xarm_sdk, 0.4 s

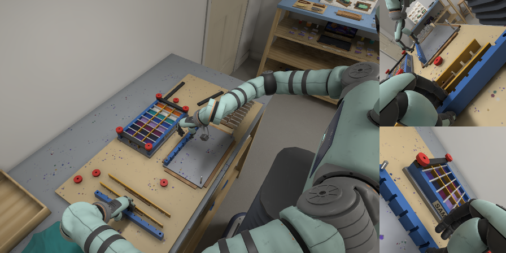R 508 3 69, 2 -9 -100, 99 14 1, 24, tips 13 21 104, 17 57 105, 3 57 105. L 499 364 36, 0 -8 -100, -1 100 -8, 10, tips 15 -34 103, 21 -56 106, 6 -56 106. Base. Camera 195 530 784, 34 -59 -73, -84 -54 5
right.set_servo_cartesian([507.6, 2.8, 69.5, 179.7, 5.1, 97.8])
right.set_gripper_position(250)
right.move_thumb(12.8, 20.6, 104.4)
right.move_index(17.2, 57.2, 105.4)
right.move_middle(3.1, 56.6, 105.1)
left.set_servo_cartesian([498.7, 364.3, 36.4, -175.3, 0.2, -179.4])
left.set_gripper_position(102)
left.move_thumb(14.6, -33.9, 102.7)
left.move_index(21.4, -56.2, 105.5)
left.move_middle(5.7, -56.0, 105.5)
base.move(0.0, 0.0, 0.0)

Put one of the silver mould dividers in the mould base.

right.set_servo_cartesian([493.8, -35.2, 79.0, 180.5, 4.6, 113.4])
right.set_gripper_position(249)
right.move_thumb(12.7, 20.8, 104.3)
right.move_index(17.2, 57.1, 105.5)
right.move_middle(3.1, 56.6, 105.8)
left.set_servo_cartesian([486.7, 333.0, 102.5, -174.7, 0.6, -171.7])
left.set_gripper_position(0)
left.move_thumb(15.4, -44.7, 98.3)
left.move_index(20.1, -51.4, 105.0)
left.move_middle(5.4, -51.3, 103.9)
base.move(-0.1, -0.1, 0.0)
